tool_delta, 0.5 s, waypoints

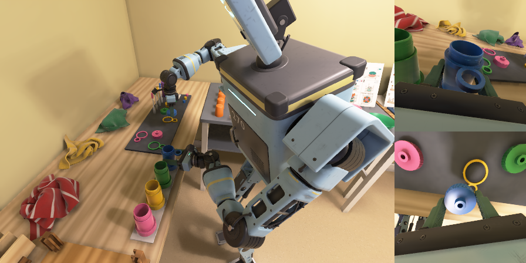R -147 617 981, 0 100 0, -21 0 98, 59. L -127 646 645, -93 17 32, 32 0 95, 57. Base. Camera 718, 0 61 79, 100 -1 0

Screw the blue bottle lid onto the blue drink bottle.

R546319458501500431492 L500500500500500500490 B500500500
